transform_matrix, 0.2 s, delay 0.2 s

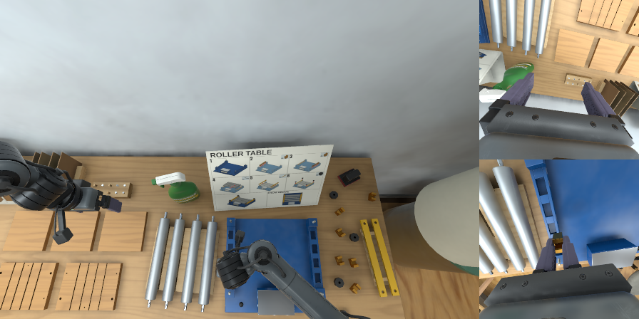R 170 16 122, -1 0 -100, -1 -100 0, 17. L 329 390 312, 0 0 -100, 0 100 0, 94. Base. Head 0 69. Camera 216 0 964, 36 0 -93, 0 -100 0
right matrix: 1.000 -0.014 -0.010 0.170 -0.014 -1.000 0.000 0.016 -0.010 0.000 -1.000 0.122; gripper: 0.017
left matrix: -1.000 -0.004 -0.003 0.329 -0.004 1.000 0.003 0.390 0.003 0.003 -1.000 0.312; gripper: 0.094
base: 0.000 0.000 0.000
head: 0.001 1.198

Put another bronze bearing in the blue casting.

right matrix: 1.000 -0.007 -0.007 0.176 -0.007 -1.000 -0.001 0.033 -0.007 0.001 -1.000 0.077; gripper: 0.008
left matrix: -1.000 -0.004 -0.003 0.329 -0.004 1.000 0.002 0.390 0.003 0.002 -1.000 0.312
